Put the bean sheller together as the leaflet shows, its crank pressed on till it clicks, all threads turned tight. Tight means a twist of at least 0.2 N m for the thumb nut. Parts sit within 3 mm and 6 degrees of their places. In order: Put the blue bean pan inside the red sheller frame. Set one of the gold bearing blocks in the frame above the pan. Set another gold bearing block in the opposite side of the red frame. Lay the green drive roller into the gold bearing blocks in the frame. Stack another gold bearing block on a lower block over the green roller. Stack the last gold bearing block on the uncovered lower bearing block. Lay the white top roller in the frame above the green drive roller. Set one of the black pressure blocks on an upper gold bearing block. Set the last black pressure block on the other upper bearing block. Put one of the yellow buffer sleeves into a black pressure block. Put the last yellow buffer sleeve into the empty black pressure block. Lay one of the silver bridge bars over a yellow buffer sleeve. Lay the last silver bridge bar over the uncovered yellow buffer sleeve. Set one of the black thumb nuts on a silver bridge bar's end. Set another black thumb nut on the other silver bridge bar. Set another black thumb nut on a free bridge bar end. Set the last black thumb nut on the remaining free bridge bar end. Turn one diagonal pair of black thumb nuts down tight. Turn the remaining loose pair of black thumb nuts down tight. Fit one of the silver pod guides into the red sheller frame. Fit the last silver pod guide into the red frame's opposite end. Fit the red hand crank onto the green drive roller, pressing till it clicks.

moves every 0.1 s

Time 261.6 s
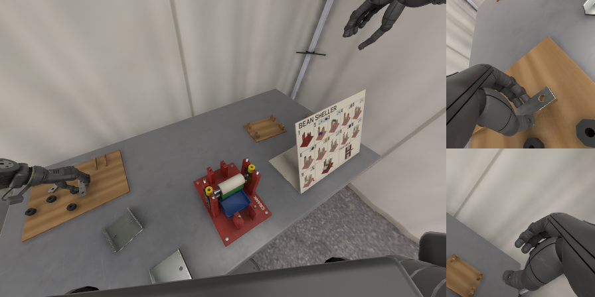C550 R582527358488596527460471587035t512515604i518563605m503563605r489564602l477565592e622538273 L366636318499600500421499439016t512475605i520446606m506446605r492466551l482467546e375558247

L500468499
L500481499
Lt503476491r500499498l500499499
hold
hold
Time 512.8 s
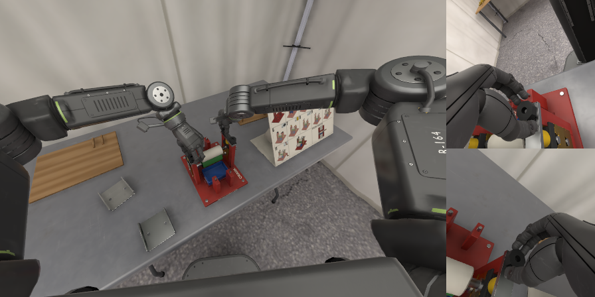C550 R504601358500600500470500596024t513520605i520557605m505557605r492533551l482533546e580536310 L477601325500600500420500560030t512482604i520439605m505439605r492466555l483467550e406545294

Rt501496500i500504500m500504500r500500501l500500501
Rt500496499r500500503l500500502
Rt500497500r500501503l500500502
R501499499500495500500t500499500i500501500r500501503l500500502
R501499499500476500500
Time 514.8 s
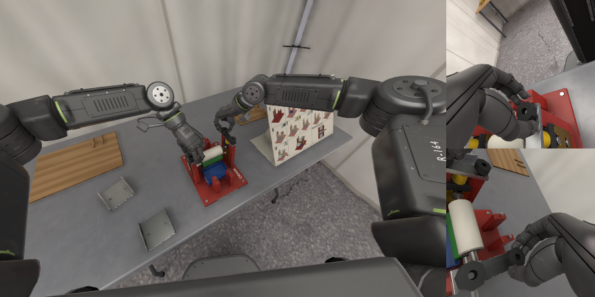C550 R505601358502600500411502547017t509525604i521554605m505554604r492534552l483533547e586543309 L477600325500600500420500560030t512482604i520439605m505439605r492466555l483467550e406545294

R499499498500568502500t507524491i498487496m499488496r500500498l500500498
R499499499500569502500t508519494i497491497m500492497
R500498500501557502500t505508498i499496499m500496498
R500498500502537501500t503499500i500501500m500499499r500500501l500500501
R500498500501503500500t505498500i500502500m499500499
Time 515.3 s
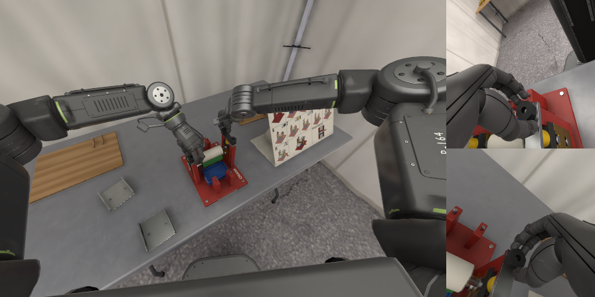C550 R505601358500600500466500594018t503524603i521554605m505556605r492534551l482533546e582536309 L477601325500600500420500560030t512482604i520439605m505439605r492466555l483467550e406545293

R500498499500470499500t505497501i500503500m500501500
R500499498500448500500t505498501i500503500m500502500
R500499499500437501500t503497500i500504500m500503500
R500499500501434501500t504495500i499504500m500505500r500500502l500500501
R500498501501432501500t503496500m500505500
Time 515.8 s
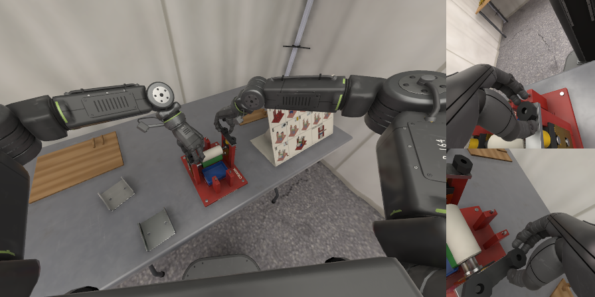C550 R505601358502600499413502550029t510519604i521559605m505560605r492534552l482533547e586541308 L477601325500600500420500560030t512482604i520439605m505439605r492466555l483467550e406545294

R499498500500430502500t504504501i499496500m500496500r500500504l500500504
R499499499500428502500t502504501i499496500m500496500l500500503
R499499497500438503500t502504500i500496500e461525515
R499499497500458503500t501504500i500499500m500496500
R499499498500490502500t501510498i499496499m500496499r500500499l500500499
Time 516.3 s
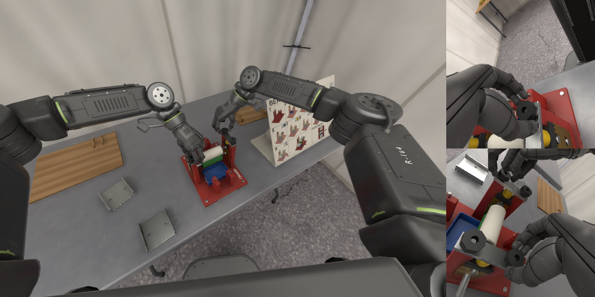C550 R505601358500600500404500472022t513521605i520556605m505556605r492534556l482533550e577553312 L477601325500600500420500560030t512482604i520439605m505439605r492466555l483467550e406545293

R500499499500524500500t502521493i498491497m500492497r500500497l501500498
R500499499500550499500t503529488i498486496m500489495e530480489
R500499499501565499500l501500498
R500498498501569501500t505528489i498486496m499489496r500500498l501500498
R499498498501569502500t509527489m499488495r500500498
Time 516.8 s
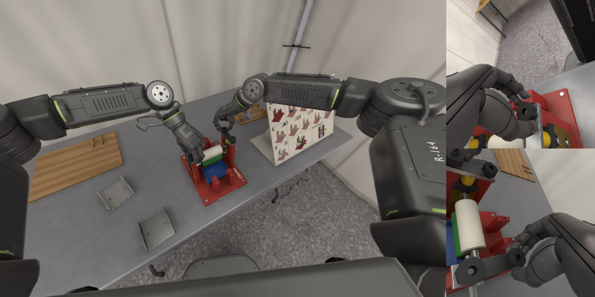C550 R505600358502600500408502539016t504525603i521553605m506555604r492534552l483533547e585544310 L477600325500600500420500560030t512483604i520439605m505439605r492466555l483467550e406545294

R500499499500568502500t513524491i498489496m499488495r500500498l500500498e498471497
R500499500500569502500t516520493i498492497m499491496r499500498l500500498
R501498501501564502500t512512498i499496499m499494498r500500499l500500499
R500497500502546501500t504500501i499499500m500499500r500500501l500500501
R499497498502526501500t501496501i499499500m501502501
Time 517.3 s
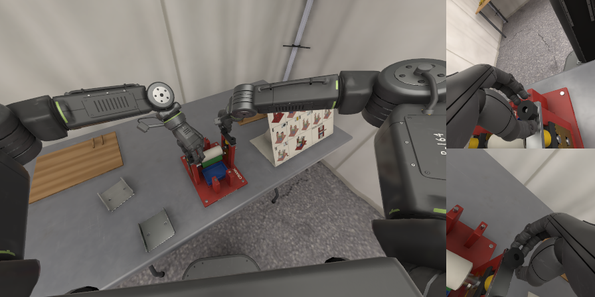C550 R505601358500600499465501594014t501528602i521554605m505554604r492534551l483533546e582537309 L477601325499600500420500560030t512483604i520439605m505439605r492466555l483467550e405545293

R498498497501511500500t501495501i499500500m501504501
Rt502496500i499501499m500504500
Rt501497500i500502500m500503500
Rt504493501i500506500m500505500r500500501l500500501
Rt507494501m500503500r500500502
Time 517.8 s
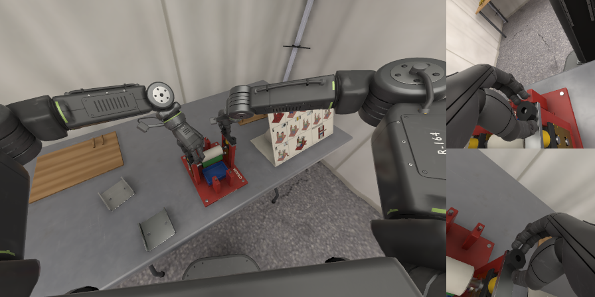C550 R504601358500600500470500595027t504520603i521558605m506560605r492534552l482533547e581536310 L477601325500600500420500560030t512483604i520439605m505439605r492466555l483467550e406545293

Rt508496501i499504500r500500503l500500501
R500499499500495500500t506499501l500500501
R500499499500476500500l500500501
R500499499500455500500t502500500l500500502
R501499499500441500500
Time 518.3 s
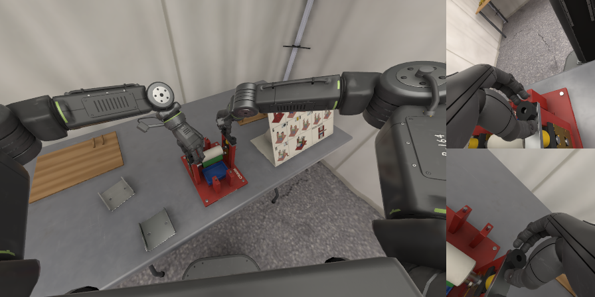C550 R505601358501600499445502583031t511518604i520561605m506561605r492534555l482532549e583537309 L477601325500600500420500560030t512483604i520439605m505439605r492466555l483467550e406545294

R501499500501435501500t501500500
R500498501501433501500
R499498500501430502500t501502500i500499500m500499500r499500501
R499498499500428502500t501505500i500496500m500496500
R499498498500429503500e462530515
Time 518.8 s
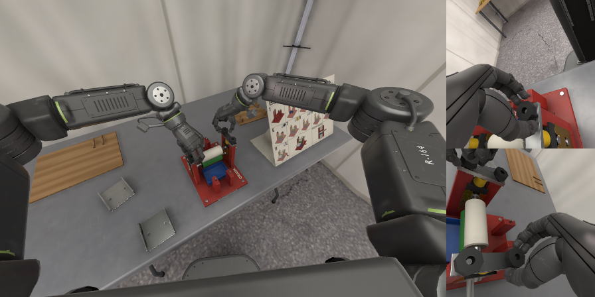C550 R505601358502600500401503516028t512519604i520560605m506560605r491534555l482533550e584549310 L477601325500600500420500560030t512483604i520439605m505439605r492466555l483467550e406545294

R499499497500445503500t500504500i500496500m500496500
R499498497500469502500t500504500i500496500m500496500
R499499498500505501500i500499500m500499500
R500499499501536499500t501515496i499495498m499495498r500501498l500500499
R500499500501558499500t502525491i499490497m499491496r500500497l501500498e534477487
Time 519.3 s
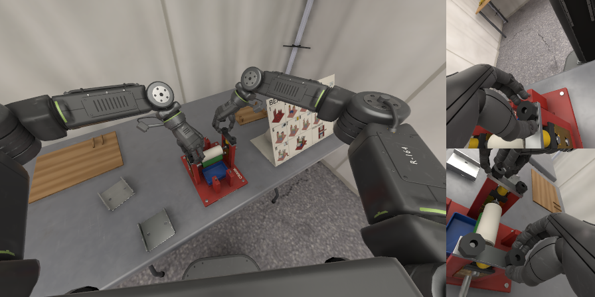C550 R505601358502600500400502492020t512523604i520556605m505556604r491534555l482533549e579552312 L477600325500600500420500560030t512483604i520439605m505439605r492466555l483467550e406545293

R500499499501568500500t503528489i498487496m499488495
R499498498501569502500t505527488i498485495m500488495r500500498l501501498e516454489
R499498497500568502500t507524491m500489497r500500498l501500498e505462493
R499498498500568502500t511518494i498490497m500491497r500500498
R500498499500569502500r500500498l500500499
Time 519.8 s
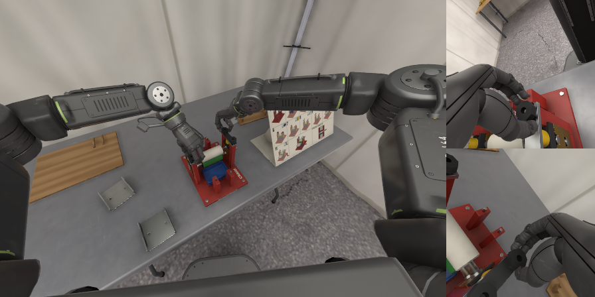C550 R505601358502600498433502575014t500527602i521552604m506555605r491534551l483533546e586538308 L477601325500600500420500560030t512483604i520439605m505439605r492466555l483467550e406545293

R501498500502557502500t509507499i499497499m499495498r500501500
R500497499502538501500t504498501i499500500m500501500r500500501l500500501
Rt503495501i500501500
Rt503494501i500502499m500503500
Rt504496501i500502500m500503500
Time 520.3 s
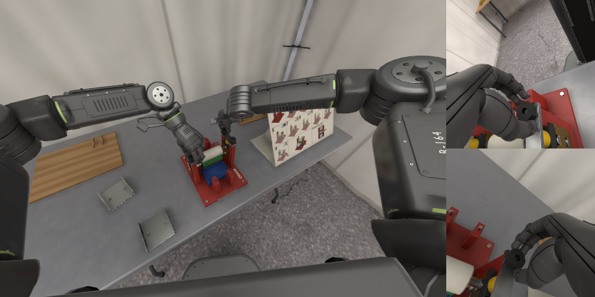C550 R504601358500600500470500595020t502524602i521556604m506557605r492534552l482533547e581536310 L477600325500600500420500560030t512483604i520439605m505439605r492466555l483467550e406545294

Rt502496501i500503500m500504500
R501500500500501500500t506493501i500504500m500505500r500500501l500500501
Rt509493502i499504501m500503501r500500502
Rt507496501l500500501
Rt504499501r500500502l500500501
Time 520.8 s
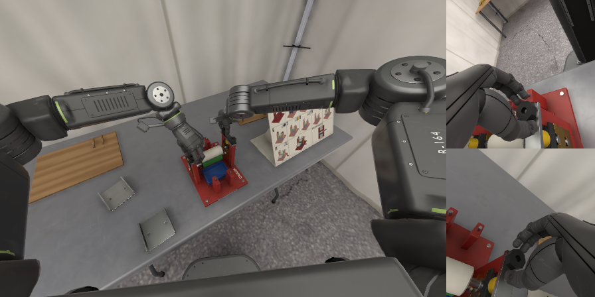C550 R504601358500600500470500596032t511517604i520561605m506561605r492533554l482533548e580536310 L477601325500600500420500560030t512483604i520439605m505439605r492466555l483467550e406545294

R500499499500495500500m499500500l500500501 L500500499500493500500
R500499499500482500500t501501500l500500501 L500500499500472500500
R500500499500467500500l500500501 L500500500500450500500e473489477
R500500498500456500500 L500499499501434500500
R500499498500453500500 L500498499501429500500e476465471
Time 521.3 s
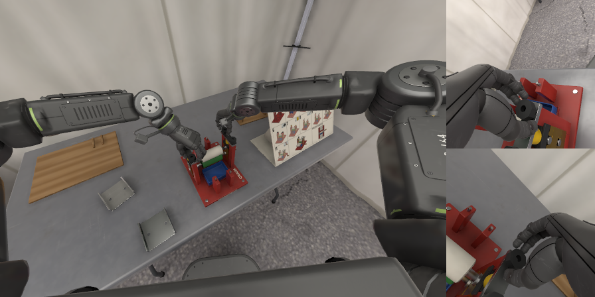C550 R504601358501600499440501580031t512518604i520561606m505561605r492533555l482533549e584537309 L477601326498600500401498512030t512482604i520439605m505439605r492466555l483467550e399542288

R500498499501455501500 L501498499501433499500
R501498500501459501500 L501498498501439498500
R501499500501461501500 L501498498500443498500e501473491
R501500500500461501500 L501498497500443498500
R500500499500459501500 L501498499501439498500
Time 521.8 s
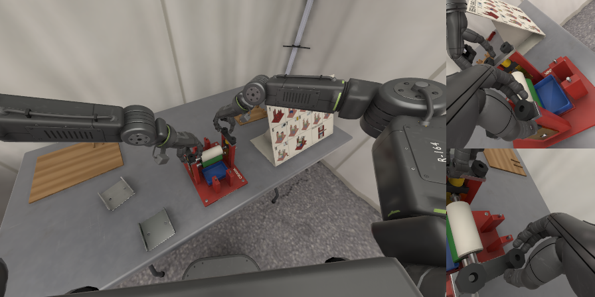C550 R504601358501600499407501536031t512518604i520561606m505561605r492533555l482533550e586544309 L477601325498600498425497434030t512482604i520439605m505439605r492466555l483467550e396529282

R499499499500455501500 L501498501502433499500
R499499498500452501500e475522511 L501497502502428499500e527504527
R500499498500450501500 L502497502502425499500e548487534
R500499498500452501500 L501498501502428500500e563467532
R500499498501465501500 L501498500503447501500
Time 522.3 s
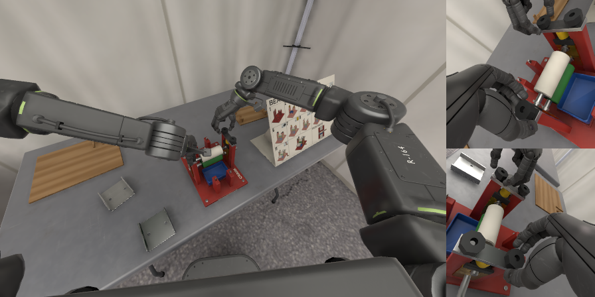C550 R504601358500600499404500472031t512518604i520561606m505561605r492533555l482533550e578552312 L477601325501600498510498401030t512482604i520439605m505439605r492466555l483467550e408527290

R500499498501480501500 L500498499502469501500e537478512
R500499498501492500500
hold
hold
Rt500502500i500496500m500497500 Lt500498500i500502500m500502500
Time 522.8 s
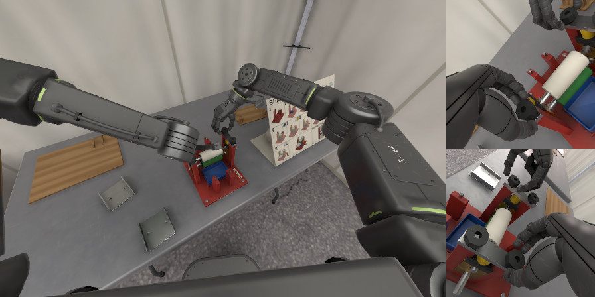C550 R504600358500600500408500461031t512518604i520561606m505561605r492533555l482533550e573553314 L477600325501600500528500404030t512482604i520439605m505439605r492466555l483467550e417521293

Rt500505500i500494500m500495500 Lt500495500i500504500m500505500
Ri500494500m500495500
Rt500502500i500494500m500495500 Lt500496500i500504500m500505500
Rt500499500i500494500m500495500 Lt500496500i500504500m500502500
Ri500499500m500495500 Lt500501500i500504500m501500500
